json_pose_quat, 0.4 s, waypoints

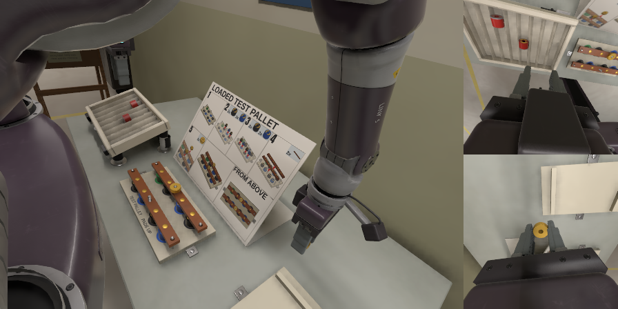R 474 -188 119, -1 0 -100, -99 -14 1, 29. L 319 441 266, 1 0 -100, 0 -100 0, 40. Base. Camera 148 -303 514, 54 62 -57, 80 -59 11
{"right": {"position": [0.474, -0.188, 0.119], "rotation": [0.002, 0.754, -0.657, -0.003], "gripper": 0.029}, "left": {"position": [0.319, 0.441, 0.266], "rotation": [0.000, -1.000, -0.002, -0.004], "gripper": 0.040}, "base": [0.000, 0.000, 0.000]}

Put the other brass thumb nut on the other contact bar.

{"right": {"position": [0.473, -0.188, 0.119], "rotation": [0.002, 0.754, -0.657, -0.002], "gripper": 0.000}, "base": [-0.036, -0.001, -0.001]}
